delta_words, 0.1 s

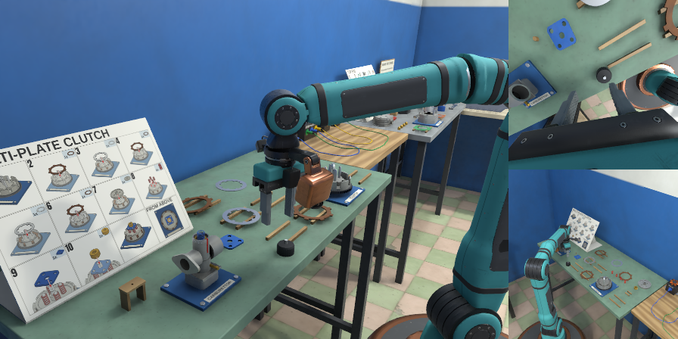R 61 391 797, 0 100 -1, 77 0 64, 57. Camera 494, 1 34 94, 100 -2 0

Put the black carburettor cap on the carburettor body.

R right 20 down 24 away 16 ccw 2
